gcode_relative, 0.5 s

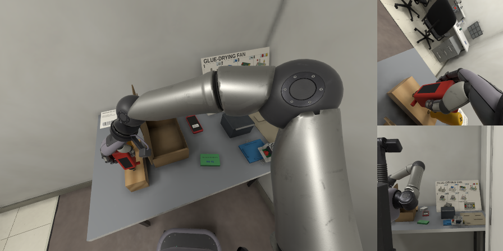R 334 217 183, 14 -3 -99, -35 93 -8, 40, tips 13 12 105, 18 64 105, 3 64 106, -10 63 101. Base. Head 2 50. Camera 128 3 587, 65 3 -76, 4 -100 0

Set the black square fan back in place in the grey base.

G91 G1 X0.2 Y-0.4 Z12.1 A0.0 B0.0 C0.0 S64.8
M100 (thumb) 0.2 -11.7 0.1
M100 (index) 0.0 12.5 0.0
M100 (middle) -0.1 12.4 0.0
M100 (ring) -0.1 13.2 1.1
